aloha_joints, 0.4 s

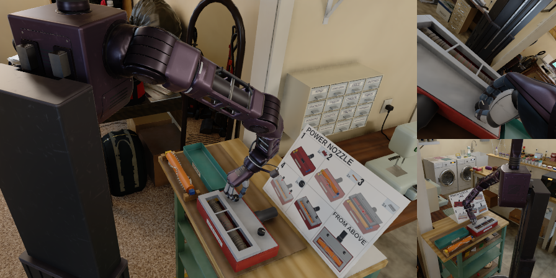R joints 47 47 -102 52 -55 64 33, 321 -314 76, 0 0 -100, -67 74 0, 16, tips 14 25 104, 20 53 105, 5 54 105, -8 36 47, -18 35 43. Torso joints 934. Base. Camera -481 -496 854, 78 29 -56, 37 -93 4
[0.812, 0.819, -1.782, 0.912, -0.951, 1.126, 0.582, 0.20, 0.014, 0.025, 0.104, 0.020, 0.053, 0.105, 0.005, 0.054, 0.105, -0.008, 0.036, 0.047, -0.018, 0.035, 0.043, 0.934, 0.000, 0.000, 0.000]

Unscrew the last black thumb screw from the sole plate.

[0.941, 0.689, -1.979, 1.017, -1.363, 1.249, 0.260, 0.01, 0.012, 0.044, 0.098, 0.018, 0.046, 0.103, 0.004, 0.045, 0.101, -0.009, 0.036, 0.047, -0.018, 0.035, 0.043, 0.934, 0.000, 0.000, 0.000]
